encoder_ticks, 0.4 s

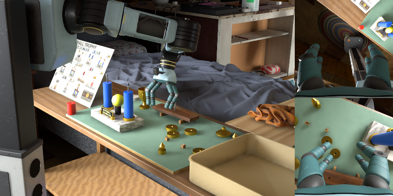R joints 60 63 -80 91 90 -90 -52, 394 -333 118, -36 8 -93, 20 98 1, 60, tips 19 -38 131, 19 38 131, -19 38 131, -19 -38 131. L joints 125 58 -98 109 -65 104 -37, 410 237 443, 0 0 -100, 0 -100 0, 112, tips 19 66 131, 19 -66 131, -19 -66 131, -19 66 131. Torso joints 777. Base. Camera -1089 -791 654, 90 31 -31, 32 -95 0
2732,2761,1141,3080,3074,1022,1461,60,19,-38,131,19,38,131,-19,38,131,-19,-38,131,3465,2711,937,3292,1304,3236,1627,112,19,66,131,19,-66,131,-19,-66,131,-19,66,131,777,0,0,2048

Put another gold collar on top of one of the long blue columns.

2665,2803,1118,2987,3118,1010,1341,60,19,-39,131,19,39,131,-19,37,131,-19,-37,131,3465,2710,937,3291,1304,3236,1626,112,19,66,131,19,-66,131,-19,-66,131,-19,66,131,777,0,0,2048
